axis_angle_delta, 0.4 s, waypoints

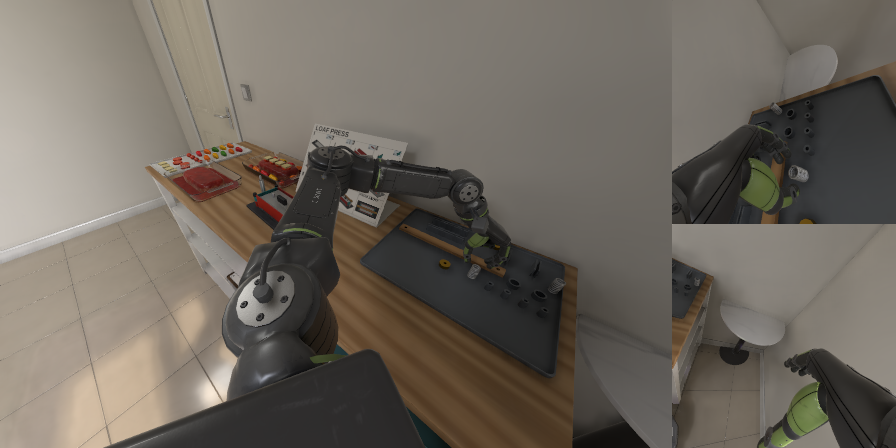R 281 -286 365, 0 0 -100, 100 0 0, 96, tips 15 -12 123, 21 106 124, 4 106 125, -13 107 122, -28 104 102. L 537 346 69, -1 1 -100, -86 50 1, 36, tips 15 -21 124, 24 -73 125, 6 -72 125, -10 -40 66, -21 -39 59. Base. Head 71 37. Camera 50 82 500, 26 75 -61, 94 -33 0

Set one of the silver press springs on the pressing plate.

right position: 0.0 0.0 0.0; thumb: 0.0 0.0 0.0
left position: 0.1 -0.1 -1.3; rotation: -0.25 -0.64 -0.72 0.7; gripper: 3.4; thumb: 0.0 -0.3 0.0; index: 0.0 0.2 0.0; middle: 0.0 0.2 0.0; ring: 0.0 0.0 0.0; little: 0.1 0.0 0.0
base: 0.0 0.0 0.0
